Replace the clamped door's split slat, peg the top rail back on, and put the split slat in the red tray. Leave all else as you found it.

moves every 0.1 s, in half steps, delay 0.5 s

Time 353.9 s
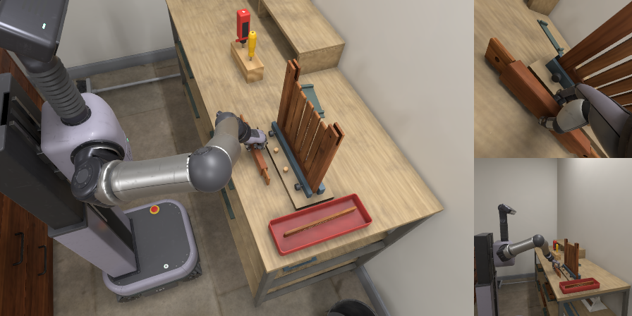C557 R515709401500600500595500531018t513523605i521553606m505554605r492534554e486626329

R513356482505500485500
R518340479506500481500e454446439
R519334477506500479500i498491498r500501498
R519332475506500479500
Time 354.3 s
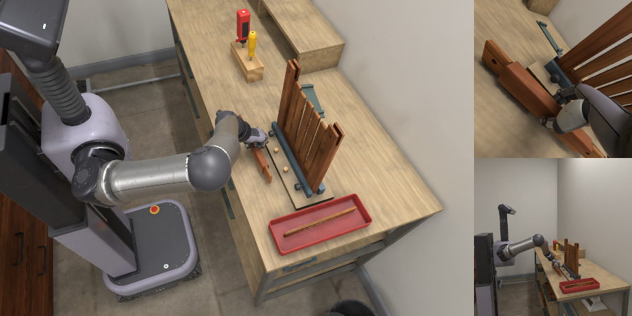C557 R515707401500600500595500531017t512524604i521553606m505554605r492534551e485624328

R521330475508500479500
R521330475508500479500
R520332477508500479500r500501499
R523334476506500477500
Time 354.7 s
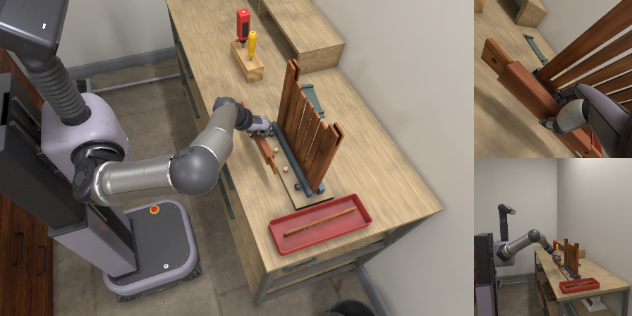C557 R517686398507600503595492531017t512524604i521553606m505554605r492534550e479615321

R533342478506500477500
R549352479506498477500
R573380481504498478500
R590410486501500482500
